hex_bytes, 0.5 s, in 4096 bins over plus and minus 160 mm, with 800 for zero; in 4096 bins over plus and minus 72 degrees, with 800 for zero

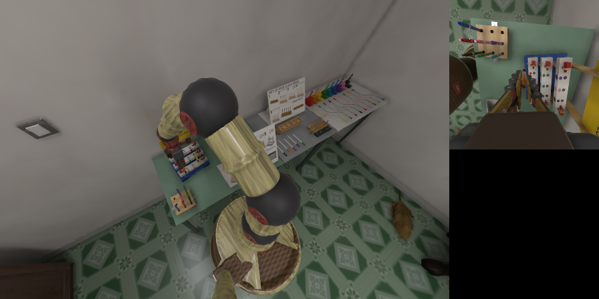R -248 760 423, -2 100 -1, -61 0 79, 9. Camera 969, 0 82 57, 100 0 0

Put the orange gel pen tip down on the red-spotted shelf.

53F9A87F48057F57DEF00
